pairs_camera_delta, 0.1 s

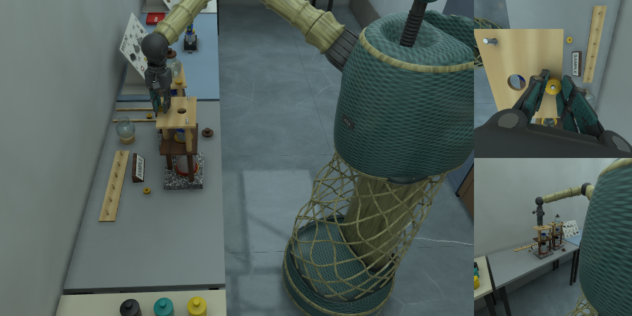R -273 -192 1461, -3 73 69, -97 -18 15, 25. Base. Camera 1972, 2 -72 -69

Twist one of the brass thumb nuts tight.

position x=+0 y=-1 z=+0 rotation rx=-0.6 ry=+18.8 rz=+17.8 grip=-25 | base forward=+0 left=+0 turn_left=+0.0
